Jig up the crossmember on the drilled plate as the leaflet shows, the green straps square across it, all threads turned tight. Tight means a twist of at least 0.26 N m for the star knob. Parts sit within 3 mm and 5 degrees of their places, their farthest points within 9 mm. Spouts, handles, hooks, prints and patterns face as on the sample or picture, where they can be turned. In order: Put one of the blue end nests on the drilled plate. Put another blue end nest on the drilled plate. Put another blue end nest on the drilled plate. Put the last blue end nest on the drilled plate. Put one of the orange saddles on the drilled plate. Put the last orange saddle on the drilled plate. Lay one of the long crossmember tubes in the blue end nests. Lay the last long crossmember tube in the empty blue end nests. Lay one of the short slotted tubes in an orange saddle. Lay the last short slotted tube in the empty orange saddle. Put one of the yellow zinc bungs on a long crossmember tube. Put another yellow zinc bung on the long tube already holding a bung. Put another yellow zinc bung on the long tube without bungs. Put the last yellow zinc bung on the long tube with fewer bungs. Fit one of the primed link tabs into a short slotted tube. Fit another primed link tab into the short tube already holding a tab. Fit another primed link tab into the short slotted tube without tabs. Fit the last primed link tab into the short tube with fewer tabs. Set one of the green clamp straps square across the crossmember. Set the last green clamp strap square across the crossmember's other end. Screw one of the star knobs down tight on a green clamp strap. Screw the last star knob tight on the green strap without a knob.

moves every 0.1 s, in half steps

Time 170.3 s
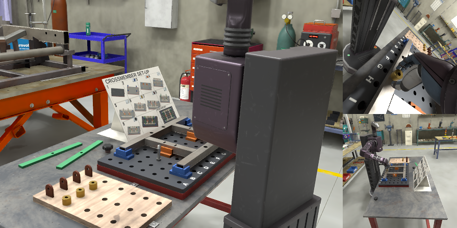C518 R546628585501600498447498415032t512518604i520562605m505562605r492534551l482534546e604557573

R498488497t501499500i500501500m500501500r500500502l501499503
R498466497i500501500r500500502
R480456484t500499500
R447462460r500500502l500500502
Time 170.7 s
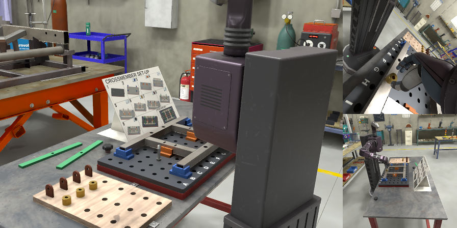C518 R544622583501600498447499415033t513517604i520562605m505563605r492534553l482533549e605556573

R418478440m500499500r500500502
R404488433
R402496429r500500502e444500528
R404498430e437500528
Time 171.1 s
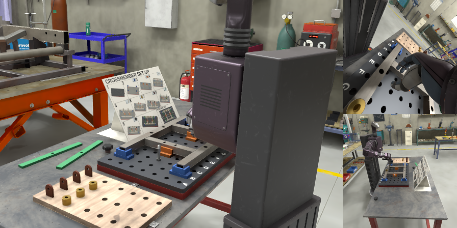C518 R525620570501600498447499415033t513517604i520563605m505562605r492534555l482533550e597556577

R403498428e425500528
R403498428501500502500e419504525
R403500428e412502522
R403500428e405502517
